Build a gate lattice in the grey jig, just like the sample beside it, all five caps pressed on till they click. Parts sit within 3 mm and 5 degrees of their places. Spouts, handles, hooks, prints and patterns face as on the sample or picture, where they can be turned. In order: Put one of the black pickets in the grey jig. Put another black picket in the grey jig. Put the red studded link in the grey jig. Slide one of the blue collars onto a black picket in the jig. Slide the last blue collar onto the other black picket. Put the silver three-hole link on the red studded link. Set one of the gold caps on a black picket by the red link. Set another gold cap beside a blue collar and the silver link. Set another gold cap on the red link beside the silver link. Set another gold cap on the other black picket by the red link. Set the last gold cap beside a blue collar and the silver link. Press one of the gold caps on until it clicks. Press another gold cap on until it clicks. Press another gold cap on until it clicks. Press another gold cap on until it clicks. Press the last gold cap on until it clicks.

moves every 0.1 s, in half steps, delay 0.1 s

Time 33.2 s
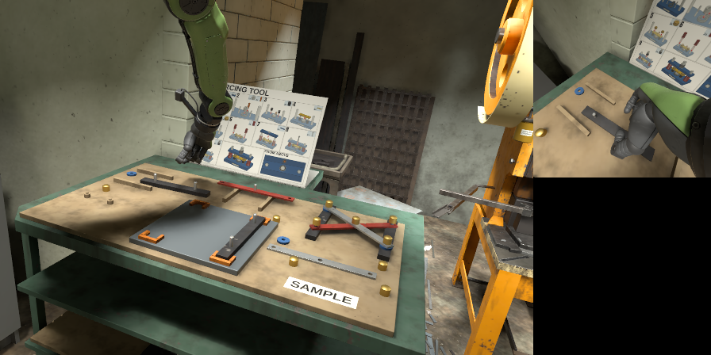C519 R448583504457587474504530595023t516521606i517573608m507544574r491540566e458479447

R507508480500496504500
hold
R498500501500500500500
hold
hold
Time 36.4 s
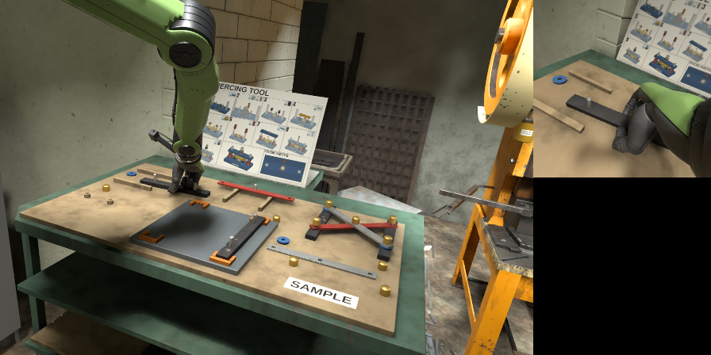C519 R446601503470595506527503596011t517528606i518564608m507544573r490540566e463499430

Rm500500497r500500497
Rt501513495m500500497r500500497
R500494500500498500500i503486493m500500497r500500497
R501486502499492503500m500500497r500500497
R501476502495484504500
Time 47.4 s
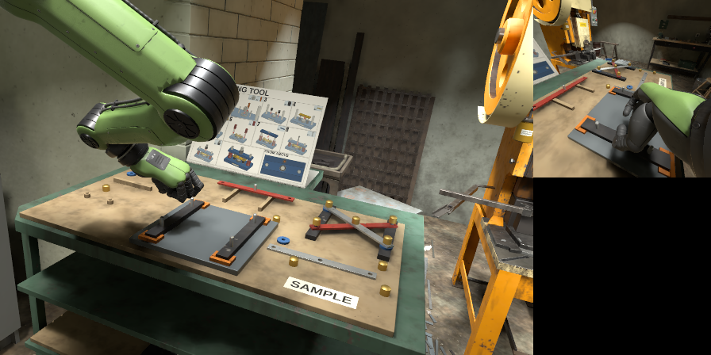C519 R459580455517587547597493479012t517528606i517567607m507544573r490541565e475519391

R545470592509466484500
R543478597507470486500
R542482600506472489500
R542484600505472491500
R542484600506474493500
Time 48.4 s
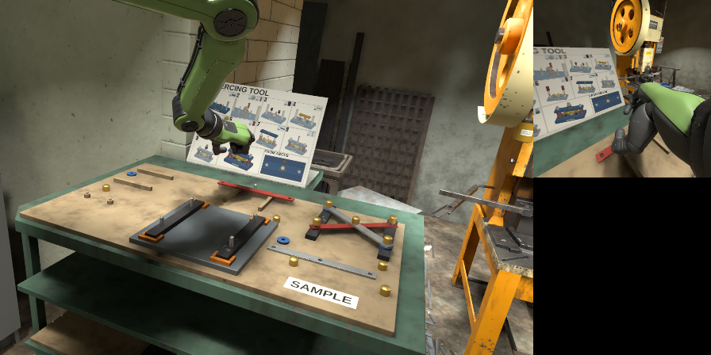C519 R482569507498580560592478531018t517524607i517570608m507544575r490541566e480485423

R540478564497476503500e498496505
R540478551495478504500e499498503
R536478542495476504500
R533476534493476505500
R531476524493476505500
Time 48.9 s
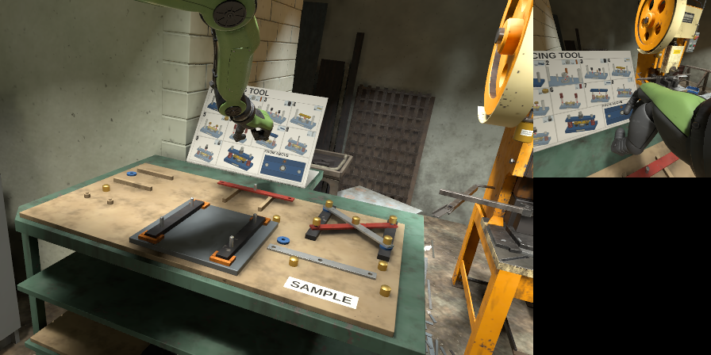C519 R492563522482582554584483552018t517524607i517570608m507544575r490541566e478481427

R527478515491476506500
R526478505492476507500
R523478497492474507500
R520478490491472506500
R517478483490470506500
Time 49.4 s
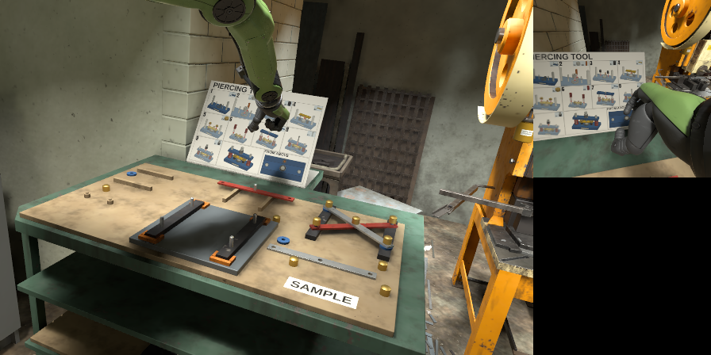C519 R499557524466584541569493572018t517524607i517570608m507544575r490541566e477480429

R514478475490470506500
R510480466491470506500
R506480457492468507500
R505482448492466507500
R503484443494466507500
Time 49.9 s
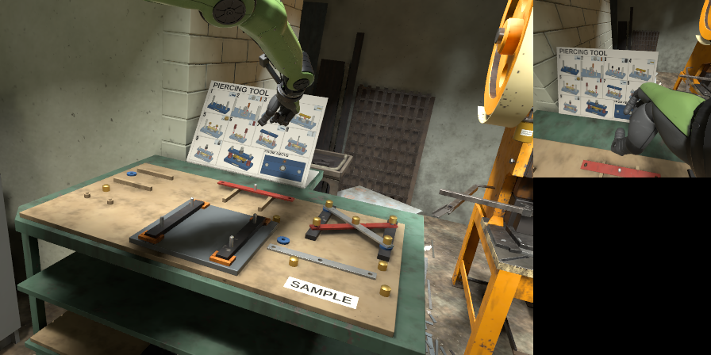C519 R502551515452585522545503589018t517524607i517570608m507544575r490541566e478480428

R499484444495468509500
R498486451497474508500
R497492467497482503500
R499496486
hold
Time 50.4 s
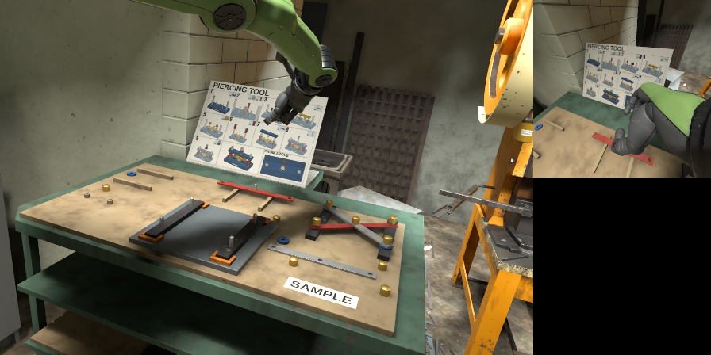C519 R502548502444583507523508597018t517524607i517570608m507544575r490541566e478482426

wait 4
R497500499
hold
hold
hold
R500504500
R500514500e500516500
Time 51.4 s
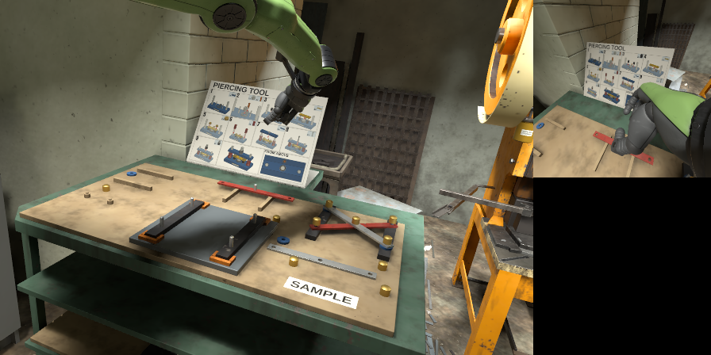C519 R502548502444583507523508597018t517524607i517570608m507544575r490541566e478482426

R500526500e500530500
R500538500e500540500
R499548503e501544497
R498552501e501546497
R500548500e501546497
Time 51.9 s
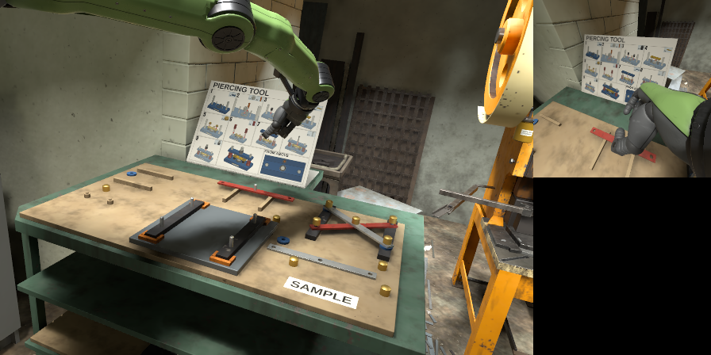C519 R502558502445583507524508597018t517524607i517570608m507544575r490541566e479490426

R500546500e501546497
R500546500e499544498
R501542502e500544500
R501542502e500544500
R500544500e500544500
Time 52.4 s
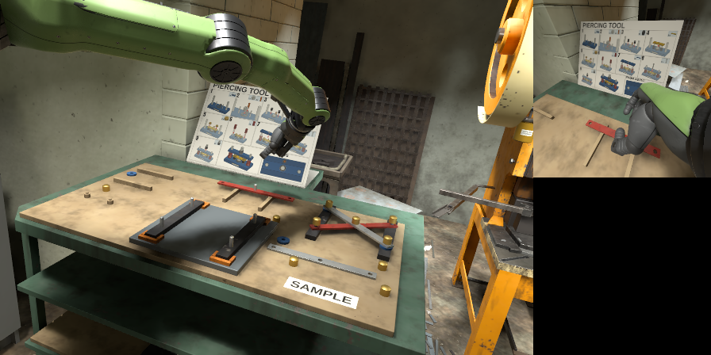C519 R502571502445583507524508597018t517524607i517570608m507544575r490541566e479503426

R500544500e499544498
R500546500e499544498
R500540500e500544500
R500528500e499538503
R501514502e499522503
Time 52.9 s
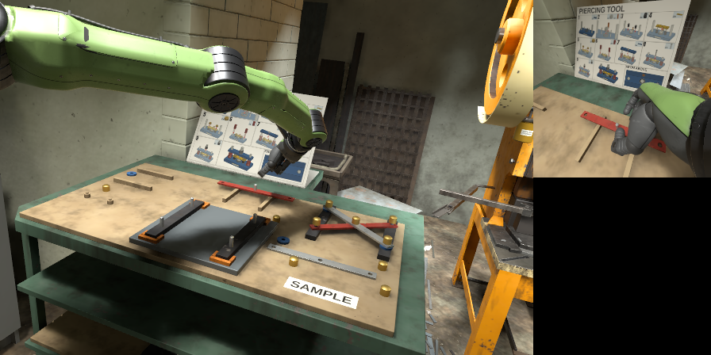C519 R502583502444583507523508597018t517524607i517570608m507544575r490541566e479515426

hold
hold
hold
hold
hold
R494510507501500497500
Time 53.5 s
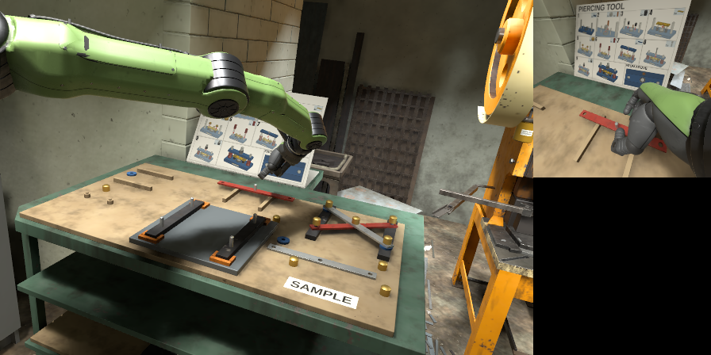C519 R502584502444583507523508597018t517524607i517570608m507544575r490541566e478518426

R488520513504502494500
R487534516505506496500
R488542513506514498500
R494542507505514496500
R496536501502510495500
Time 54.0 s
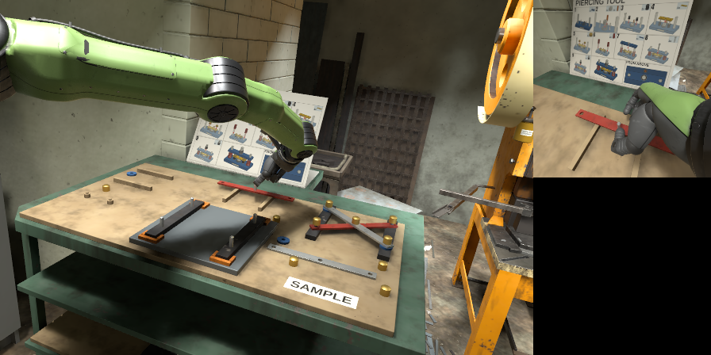C519 R500591505447584512529504596018t517524607i517570608m507544575r490541566e479520425

R497528499503508497500
R500520500501504497500
R500510500
R500502500
hold
